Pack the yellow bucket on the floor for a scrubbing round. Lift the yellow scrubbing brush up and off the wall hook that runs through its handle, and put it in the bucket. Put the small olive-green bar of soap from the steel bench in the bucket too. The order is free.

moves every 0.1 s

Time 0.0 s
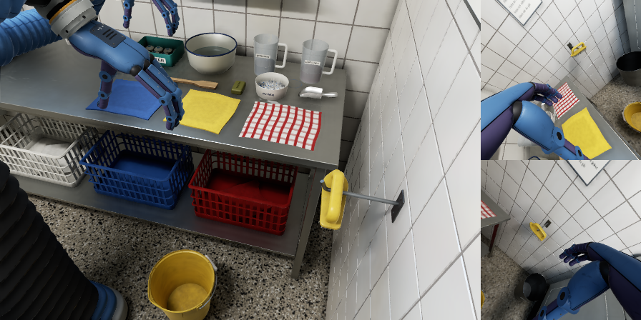C544 R454586366500600500597500474116t515473639i523611642m506611642r489611637e379530258 L434598480500600500403500526116t515527639i523389642m506389642r489389637e350620561

R498498499 L498498499
R495493502498502498500 L500504504499498499500t500497501i500504500m500504500r500504500
R490485506495504496500 L504514513498494497500t500496502i500505500m500505500r500505500
R484478512491507495500 L507525522497490496500i500505500m500505500r500505500
R480473516488509494500 L510532529496486494500t500496501i500501500m500501500r500504500
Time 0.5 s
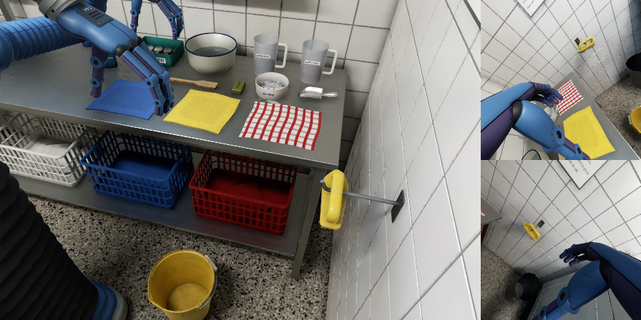C544 R450580369505599491594492467116t515473639i523611642m506611642r489611637e378524264 L437606487504600497401505515114t515523640i523394642m506394642r490394637e346631560

R479470518487510493500 L513536532496484493500t500490503i500503501m500501500
R479469517487511493500 L515537531497484494500t500499500i500502500m500502500e473545489
R481471516488510494500e490467549 L516536529497484494500e474537489
R483474515489509495500e481461553 L518536528498484494500
R485478514490508495500e478464551 L520536527498483495500t500501500
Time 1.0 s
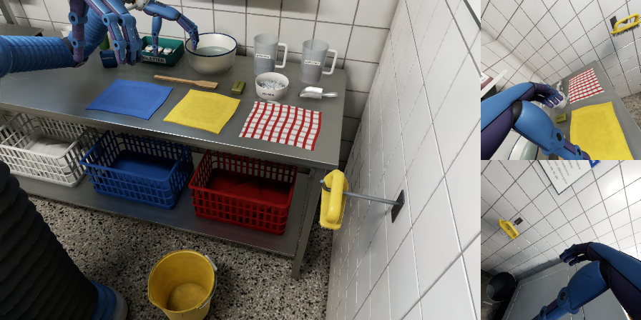C544 R442565377512594468585473454116t515473639i523611642m506611642r489612637e370504288 L447627504516598493402515485109t515521641i523396642m506396642r490396637e334653554

R486479514492507495500e480470547 L521534526498482496500
R489484513494506496500e480475543 L523533524498482497500
R491486511496505497500e482480538 L525530523499483497500
R493490510497503497500 L526528521499483498500
R495492509499501497500 L527525520499482499500
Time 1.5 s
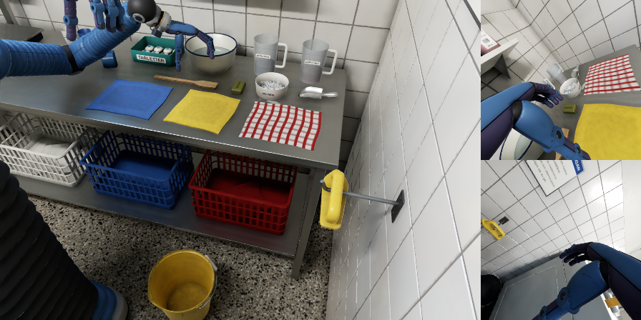C544 R437558384515590458578463450116t515473639i523611642m506611642r489612637e359491306 L460644517522597495413518454109t515520641i523396642m506396642r490396637e330660551

R497495507500500497500 L529522518500482500500
R498497506501499498500 L529519517500482500500
R499499505502498498500 L528516517500482501500
R500500504503497498500 L528513516500482502500
R501501503504497499500 L528511515500483503500
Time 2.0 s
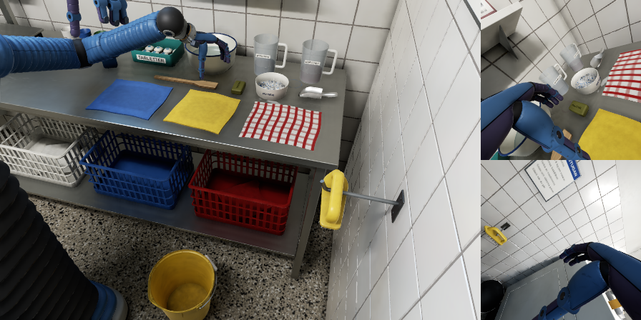C544 R438558388520590462579462451116t515473639i523611642m506611642r489612637e359491307 L476655527519598502432515428109t515520641i523396642m506396642r490396637e341654552

R501502502504497499500 L528509515500483504500
R500502501 L527507515500483504500e533471503
R499501500502499500500 L527505515499483504500e534466503
R499500500 L525505514499484504500e533468501
R499499499501499500500 L522505513499486504500
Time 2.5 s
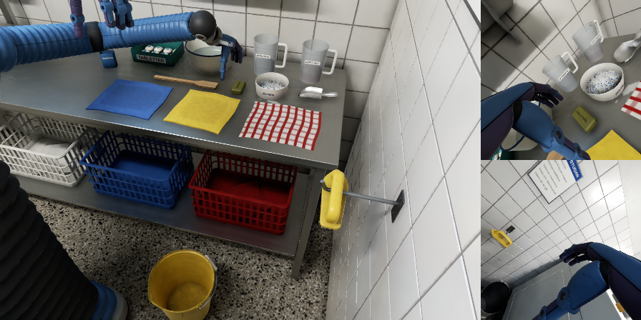C544 R439560389521592466580464452116t515473639i523611642m506611642r489612637e361492305 L490660535510599505456509411109t515520641i523396642m506396642r490396637e359638554

L520506512499487504500
L519510511499488505500e530505485
L519515510499489505500e530510482
L514516507500492503500e521512485
L506515502500496501500
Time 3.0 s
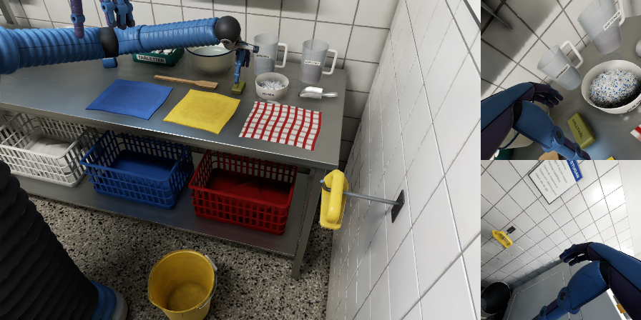C544 R439560389521592466580464452116t515473639i523611642m506611642r489612637e361492305 L499668541501600504473504404109t515520641i523396642m506396642r490396637e373640547

L500508500
R497498499
hold
L499497499
hold
hold
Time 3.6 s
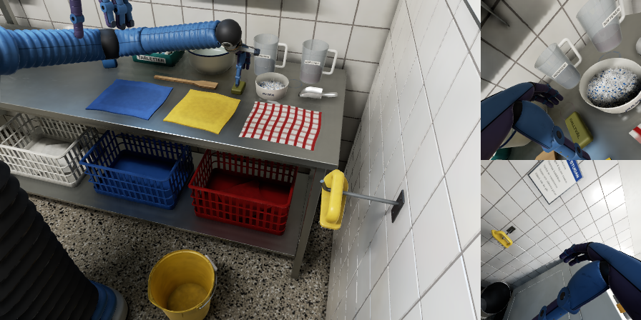C544 R439559389521592466580464452116t515473639i523611642m506611642r489612637e361492305 L499670540501600504473504404109t515520641i523396642m506396642r490396637e374641546

R498498499
R497497498 L497495500
hold
L498496499
R498498499
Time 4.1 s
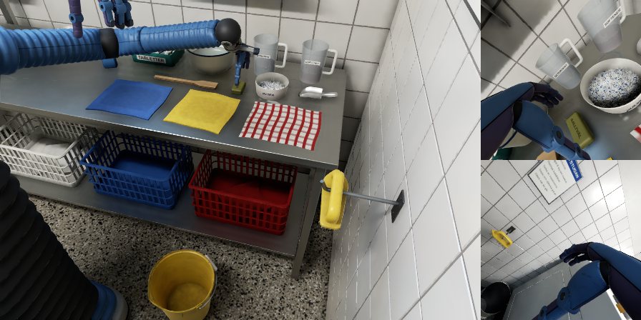C544 R439559388521592466580464452116t515473639i523611642m506611642r489612637e360492304 L499669540501600504473504404109t515520641i523396642m506396642r490396637e374641546

hold
L499500500500499500500t500499500i500502500m500502500r500502500
L497509501t500496500i500505500m500505500r500505500
L495518502500498500500t500496500i500505500m500505500r500505500
L495525502t500496500i500505500m500505500r500505500
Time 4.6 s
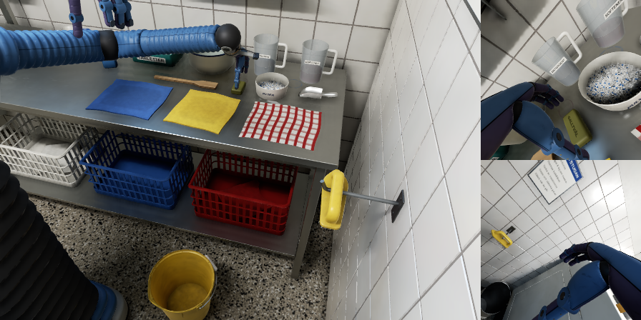C544 R439559388521592466580464452116t515473639i523611642m506611642r489612637e360492304 L498675541501600504476504403100t515516641i523401642m506401642r490401637e373642546

L497525501t500496500i500505500m500505500r500505500
L498520500t500496502i500505500m500505500r500505500
L498513499i500505500m500505500r500505500
L498505499t499498501i500505500m500505500r500505500
Lt500497499i500505500m500505500r500505500
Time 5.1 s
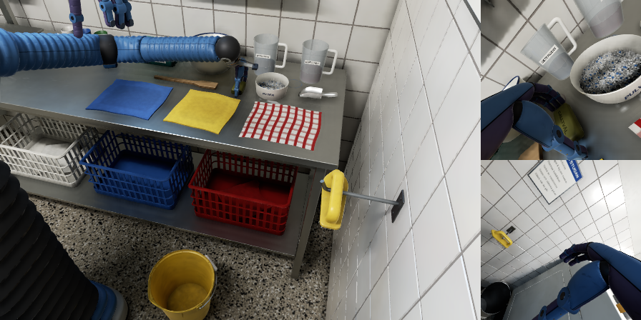C544 R439559388521592466580464452116t515473639i523611642m506611642r489612637e360492304 L498684542501600504476504403087t515511643i523409642m506409642r490409637e371646545

L499497500t500495498i500505500m500505500r500505500
Li500505500m500505500r500505500
Li500505500m500505500r500505500
Lt500500499i500505500m500505500r500505500
Lt500494503i500503500m500501500r500501500
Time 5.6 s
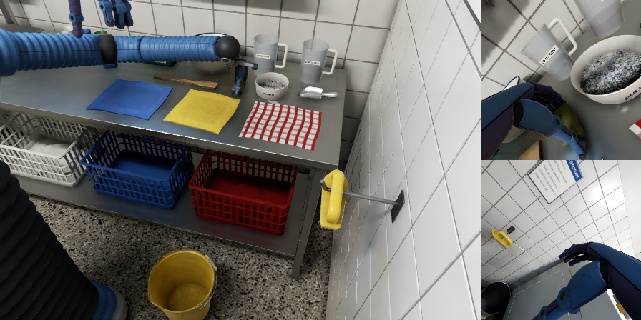C544 R439559388521592466580464452116t515473639i523611642m506611642r489612637e360492304 L498684542501600504476504403082t515511640i523414642m506414642r490414637e371646545

Lt500484505i500507499m500503499r500501500
Lt500473506i499511499m500505499r500502500
Lt500474505i499513498m500507498
Li499514498r500504499
L499495499t501477504m500508498
L499485499m500508499
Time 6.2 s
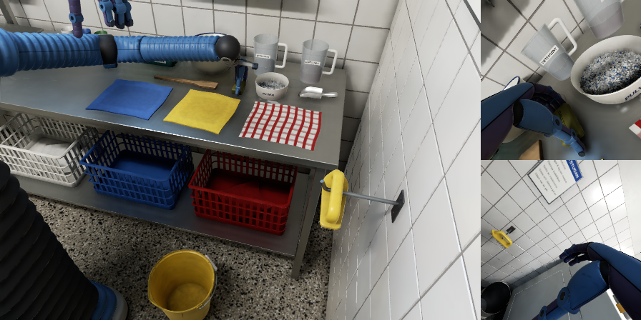C544 R439559388521592466580464452116t515473639i523611642m506611642r489612637e360492304 L498683542501600503476504403078t515507643i523415642m506414642r490414637e371646545

L498475500
L498473500e504491502
L499478499e504493501
L499487499
hold
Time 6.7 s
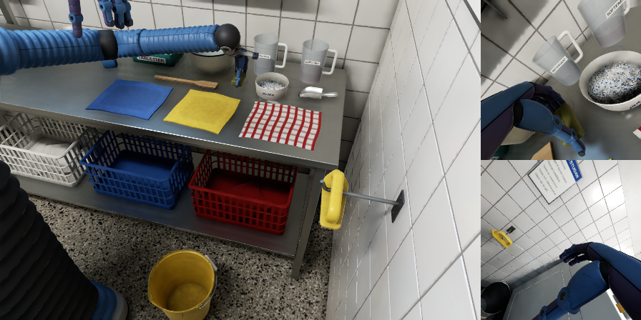C544 R438559388521592466580464452116t515473639i523611642m506611642r489612637e360492304 L498674542501600504476504403078t515507642i523415642m506414642r490414637e372642547

hold
L501488489502501499500
L505479475504503499500
L513475458506506498500
L521477445508509497500
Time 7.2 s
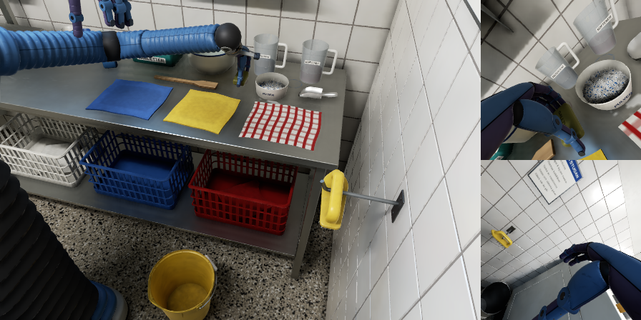C544 R438559389521592466580464452116t515473639i523611642m506611642r489612637e360492304 L501668533503600509471509405077t515507643i523415642m506414642r490414637e377643543

L526481438509511496500
L527485436509511496500e534512470
L527489435508511496500e533512468
L526491435507511495500e532513466
L526494435506510495500e531513465
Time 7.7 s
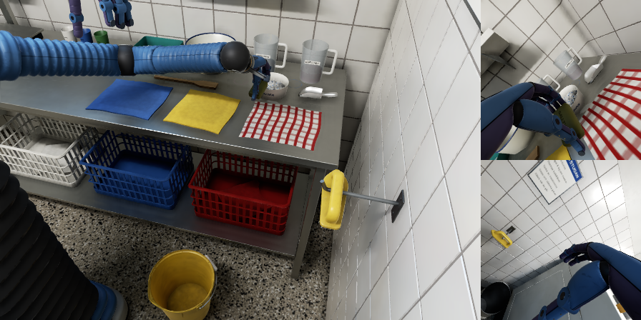C544 R439559388521592466580464452116t515473639i523611642m506611642r489612637e360492305 L516661500513596523455526415077t515506643i523415642m506414642r490414637e395649527

L526495435505510496500
L525497435504509496500
L523500435503509496500t500484500i500511499m500510499r500503500
L521503437501508497500t499509497i501498502m500500501r500501501e525510461
L513502460t499509497i501499502m500501501r500504501
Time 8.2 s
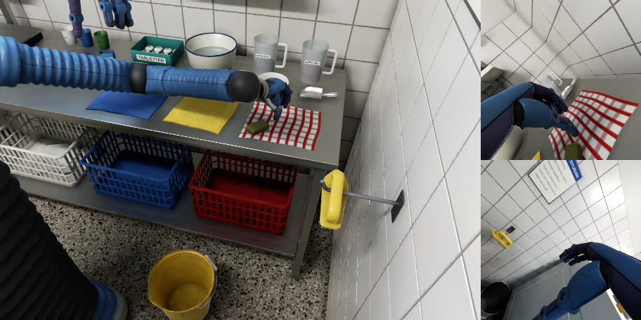C544 R439559388521592466580464452116t515473639i523611642m506611642r489612637e360492305 L531661466523594526443535425036t515481646i522433641m506427641r490419637e411655507

L503499486t500507498i501500502m500502501r500505501
Lt500497500r500505500
Lt500495500i500505500m500505500r500505500
R498498499 Lt500495500i500506500m500505500r500505500
Lt500495500i500506500m500505500r500505500
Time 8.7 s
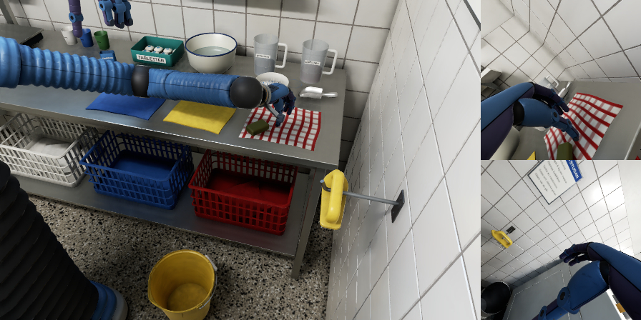C544 R438559389521592466580464452116t515473639i523611642m506611642r489612637e360492305 L532661462524594526443535426037t515485644i523435642m506430642r490426638e412655504

Lt500495500i500505500m500505500r500505500
L499497499t500495500i500506500m500505500r500505500
Lt500495500i500506500m500505500r500505500
Lt500495500i500506500m500505500r500505500
Lt500495500i500506500m500505500r500505500
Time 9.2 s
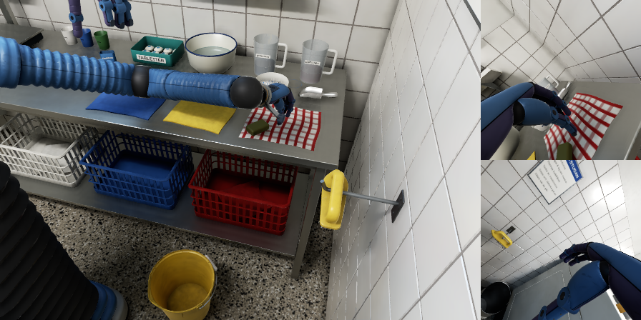C544 R439559388521592466580464452116t515473639i523611642m506611642r489612637e360492305 L532661462524594526443535426020t515477644i523445642m506439642r490434638e412655504

Lt500495500i500506500m500505500r500505500
Lt500495499i500506499m500505500r500505500
L498498499t500496499i500506499m500505500r500505500
Lt500495500i500505500m500505500r500505500
Lt499495499m500505500r500505500
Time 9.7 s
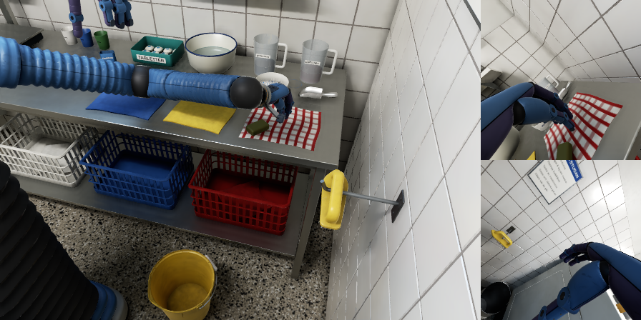C544 R439559388521592466580464452116t515473639i523611642m506611642r489612637e360492305 L532661462524594526443535426004t515469644i523454642m506447642r490443638e412655504

L499497501500503501500t499503500i500492500m500499500r500502500
L498497503498509503500t500507500i500487500m500494500r500497500
L496496505496516505500t500512501i500485500m500490500r500493500
L495494507495521506500t500512500i500488500m500489500r500490500
L495494507495524507500t500513500i500489500m500489500r500489500
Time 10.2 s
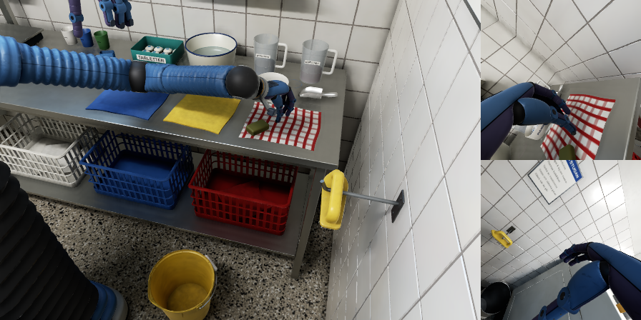C544 R439559388521592466580464452116t515473639i523611642m506611642r489612637e360492305 L531661464522596517426527438024t515477644i523439642m506439642r490438638e407654512

L495496507496525508500t500512500i500489500m500489500r500489500
L495496507497525508500t500512499i500489500m500489500r500489500e485487525
L494497507498525507500t500511499i500489500m500489500r500489500e486486524
L494497506498525507500t500511498i500489500m500489500r500489500e487487521
L493498506498525506500t500512498i500489500m500489500r500490500
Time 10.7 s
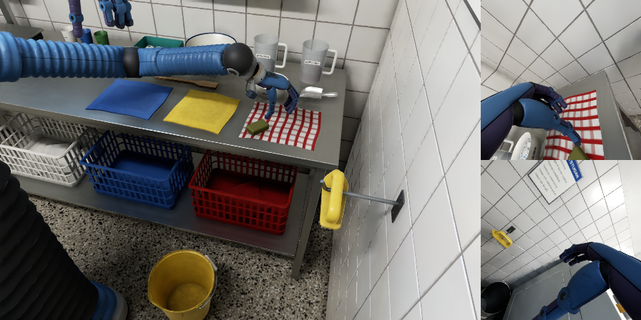C544 R439559388521592466580464452116t515473639i523611642m506611642r489612637e360492305 L528661467512599505403513477059t515495643i523421642m506421642r490420638e400647525

L492498506499526505500t500510498i500491500m500491500r500491500
L490500506500526505500
L490501506500526504500t500504499
L490502507500526503500
L489502507500526503500
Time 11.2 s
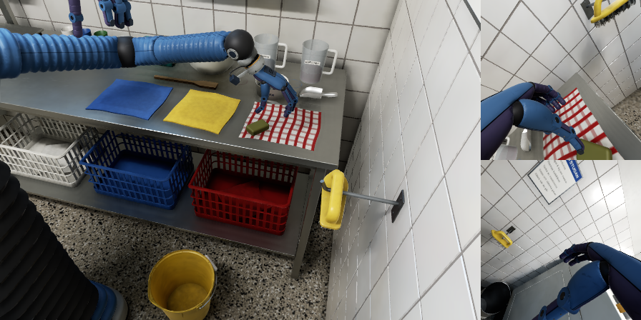C544 R439559388521592466580464452116t515473639i523611642m506611642r489612637e360492305 L523662470505600501403505525078t515505642i524412642m506412642r490411638e394641533

L488502507500526502500
L487503508499526501500
L487504509499526501500
L488505509499525501500
L488506508499524500500
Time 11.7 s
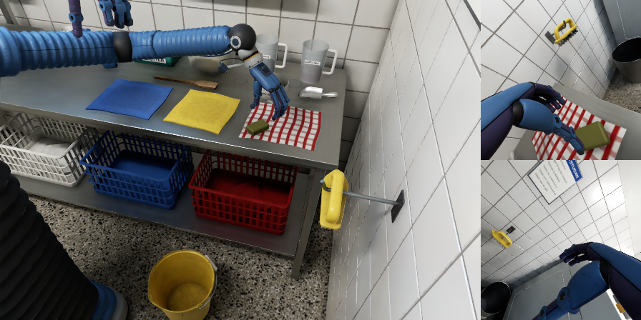C544 R438559389521592466580464452116t515473639i523611642m506611642r489612637e360492304 L517665475503600498425503567078t515505642i524412642m506412642r490411638e390639537

L489508508499522500500
L491508506499516500500
L494506503500510500500
hold
L498499500
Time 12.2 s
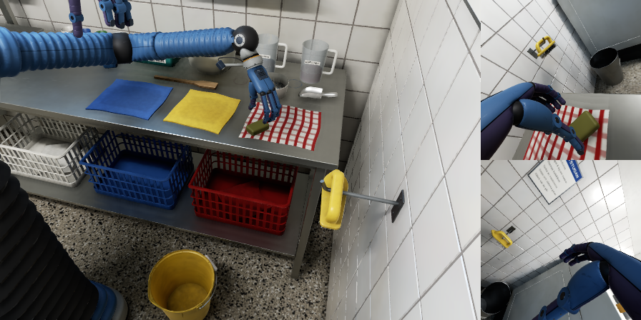C544 R439559388521592466580464452116t515473639i523611642m506611642r489612637e360492304 L514669477502600497445504583078t515505642i524412642m506412642r490411638e388641537

hold
hold
L498508500500498500500t500497501i499503500m500503500r500503500
L497519501500497500500t500495501i499505500m500505500r500505500
L498525501i500505500m500505500
L498525500500498500500t500496501i500505500m500505500r500505500
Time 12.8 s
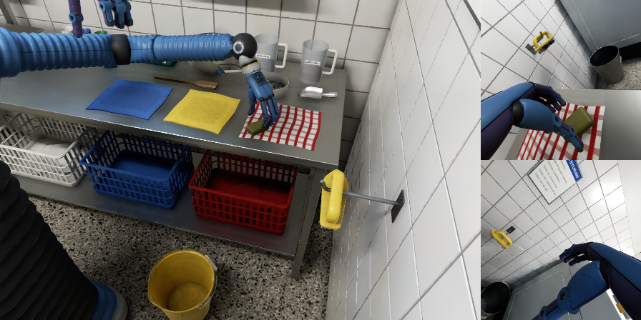C544 R439559388521592466580464452116t515473639i523611642m506611642r489612637e360492304 L513677478502600497443504582070t515501643i523417642m506416642r490416638e387643538

L499521499t500495501i500505500m500505500r500505500
L499513499i500505500m500505500r500505500
L499505499t500496500i500505500m500505500r500505500
Lt500496500i500505500m500505500r500505500
Lt500501500i500505500m500505500r500505500
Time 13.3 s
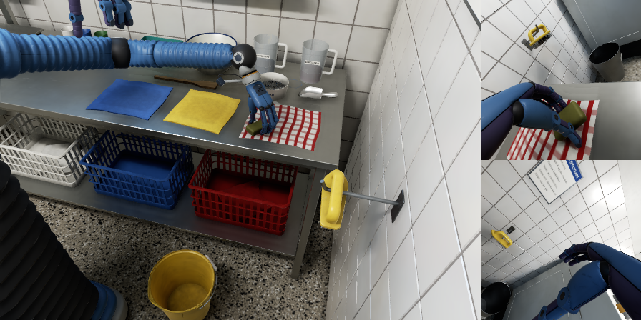C544 R439559388521592466580464452116t515473639i523611642m506611642r489612637e360492304 L513684478502600497441504581056t515495643i523424642m506424642r490423638e385645537

Li500505500m500505500r500505500
L499498499i500505500m500505500r500506500
Li500505500m500505500r500506500
Li500505500m500501500r500506500
Lt500491502i500503499m500501500
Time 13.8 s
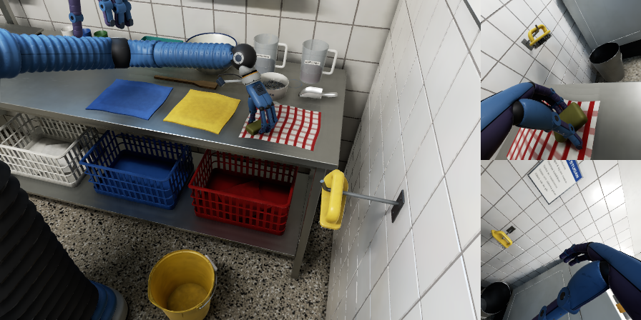C544 R439559388521592466580464452116t515473639i523611642m506611642r489612637e360492304 L513684478502600497442504581053t515499643i523431643m506430642r490431638e385645537

Lt500481503i499507498m500503499r500502499
Lt501472503i499511496m500506498r500504499
Li499513496m500507498r500505498
L499496499i499514496r500505498
L499486499t500476501
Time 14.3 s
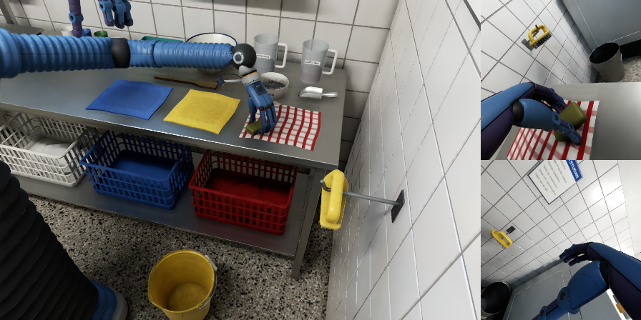C544 R439559388521592466580464452116t515473639i523611642m506611642r489612637e360492304 L513684478502600497442504581047t515493645i523430642m506430642r490431638e385645537

L499476499
L498473499r500504499
L498478499
L499486500
L499493500
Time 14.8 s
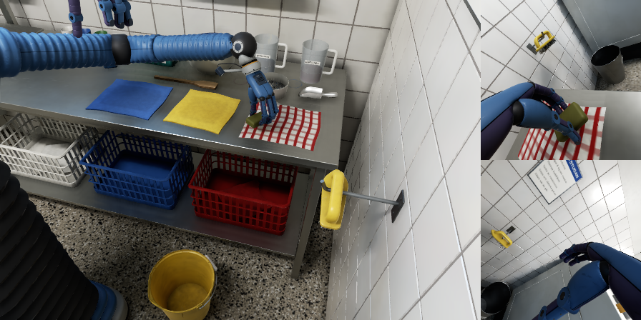C544 R438559388521592466580464452116t515473639i523611642m506611642r489612637e360492304 L513674478502600497442504581046t515491645i523431642m506431642r489431638e387642538

hold
hold
L502489489502499497500e505498497
L507481477503496494500
L514481467506492490500
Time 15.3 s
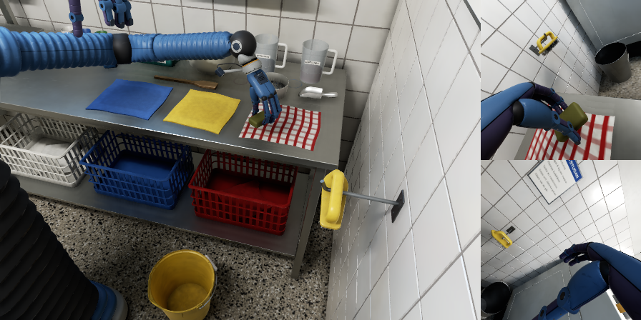C544 R439559389521592466580464452116t515473639i523611642m506611642r489612637e360492304 L515671474506600499440504580046t515491645i523431642m506431642r489431638e388641537

L520487461508490488500
L524493458509489487500
L525498459510488487500
L524502460511487487500
L523505460511486488500
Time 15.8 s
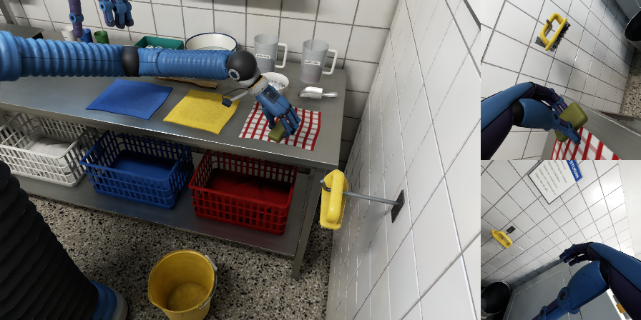C544 R439559388521592466580464452116t515473639i523611642m506611642r489612637e360492305 L530669453527594522424507564046t515491645i523431642m506431642r489431638e399647525

L522508460511486490500
L521510459512486491500
L520513458512485492500
L519516458512484493500
L516520458512483495500
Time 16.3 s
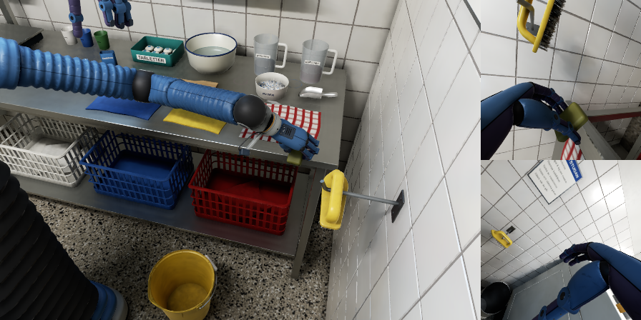C544 R439559388521592466580464452116t515473639i523611642m506611642r489612637e360492305 L542676433529583548410507542046t515491645i523431642m506431642r489431638e414657500

L513524459511482498500
L508528460508482500500
L502532462506481502500
L495536465503481505500
L489539468500481506500e509510446
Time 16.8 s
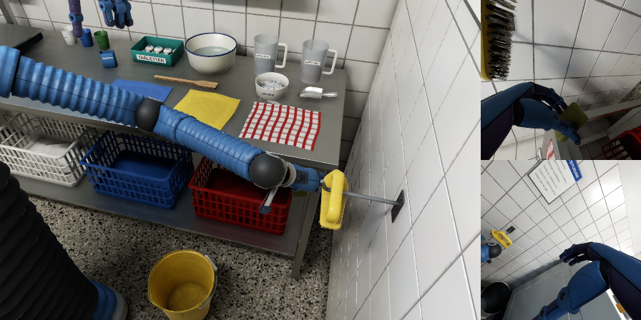C544 R439559388521592466580464452116t515473639i523611642m506611642r489612637e360492305 L543693414506578562401499510046t515491645i523431642m506431642r489431638e424664468

L483540474498481506500e504511455
L479539478496482506500e499513462
L475539482493482506500
L471538485491482506500
L467539488491483506500
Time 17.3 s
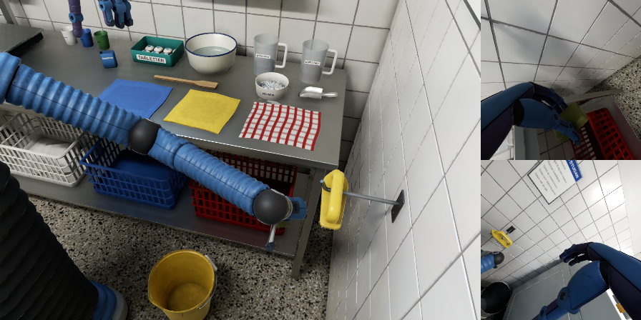C544 R439559388521592466580464452116t515473639i523611642m506611642r489612637e360492305 L529715403477583550403487477046t515491645i523431642m506431642r489431638e422672450

L466538490491483504500
L463538493490483503500
L460538496490483503500
L457537498490483502500e473529505
L456537499490483501500
